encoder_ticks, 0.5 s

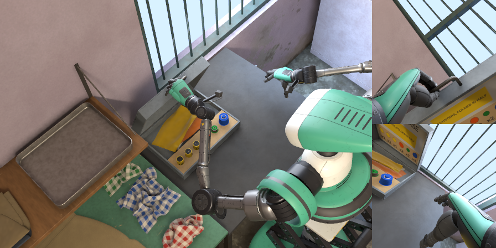R joints 86 90 -88 134 -136 49 -119, 471 -282 165, 17 6 -98, 99 1 17, 96, tips 15 -12 123, 21 105 124, 4 107 125, -13 107 122, -28 104 102. L joints 63 30 -45 99 -5 -54 55, 709 106 344, 77 -5 -64, -63 3 -77, 0, tips 16 -43 123, 22 -51 124, 6 -46 123, -10 -43 56, -22 -42 51. Torso joints 219. Base. Camera -221 751 1751, 45 -33 -83, -70 -71 -10
3022,3077,1047,3572,502,2611,696,96,15,-12,123,21,105,124,4,107,125,-13,107,122,-28,104,102,2766,2389,1531,3180,1996,1438,2675,0,16,-43,123,22,-51,124,6,-46,123,-10,-43,56,-22,-42,51,219,0,0,2048

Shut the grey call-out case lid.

3023,3079,1048,3575,503,2613,696,96,15,-12,123,22,106,124,4,107,125,-12,106,122,-28,105,102,2699,2448,1528,3314,1975,1375,2707,0,18,-64,113,21,-42,120,5,-39,119,-10,-43,56,-21,-41,52,218,0,0,2048
